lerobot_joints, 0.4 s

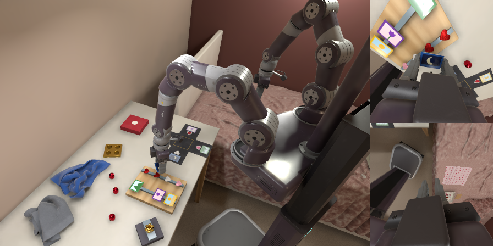R joints 10 10 24 121 0 25 -52, 346 -238 1036, 0 0 -100, 66 -75 0, 20. L joints 26 42 39 91 -4 7 50, 365 342 840, 0 1 -100, 95 -32 -1, 55. Torso joints 799. Base. Camera -216 736 1676, 58 -51 -63, -60 -79 9
{"right_j1.pos": 9.9, "right_j2.pos": 9.9, "right_j3.pos": 23.9, "right_j4.pos": 121.4, "right_j5.pos": 0.0, "right_j6.pos": 24.9, "right_j7.pos": -51.5, "right_grip.pos": 21, "left_j1.pos": 26.3, "left_j2.pos": 42.4, "left_j3.pos": 39.1, "left_j4.pos": 90.9, "left_j5.pos": -4.4, "left_j6.pos": 7.4, "left_j7.pos": 49.5, "left_grip.pos": 59, "t1.pos": 798.5, "forward.pos": 0.0, "left.pos": 0.0, "turn_left.pos": 0.0}

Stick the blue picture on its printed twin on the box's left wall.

{"right_j1.pos": 10.0, "right_j2.pos": 9.7, "right_j3.pos": 23.9, "right_j4.pos": 121.6, "right_j5.pos": 0.1, "right_j6.pos": 24.9, "right_j7.pos": -51.7, "right_grip.pos": 21, "left_j1.pos": 7.4, "left_j2.pos": 46.6, "left_j3.pos": 37.5, "left_j4.pos": 85.4, "left_j5.pos": -0.8, "left_j6.pos": 10.2, "left_j7.pos": 108.7, "left_grip.pos": 56, "t1.pos": 798.4, "forward.pos": 0.0, "left.pos": 0.1, "turn_left.pos": 0.0}
